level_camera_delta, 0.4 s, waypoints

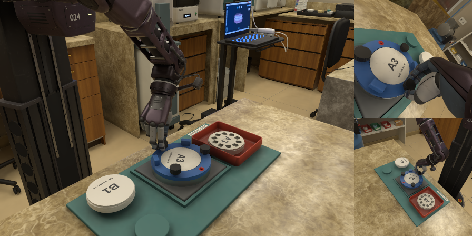R -37 364 585, 0 100 1, -31 1 -95, 16, tips 11 25 104, 20 54 105, 5 52 105, -9 36 47, -18 35 43. Base. Camera 427, 0 45 89, 100 0 0

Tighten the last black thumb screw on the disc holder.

R502500498500500500514t500492500i500509500m500509500r500499500l500500500 B500500500
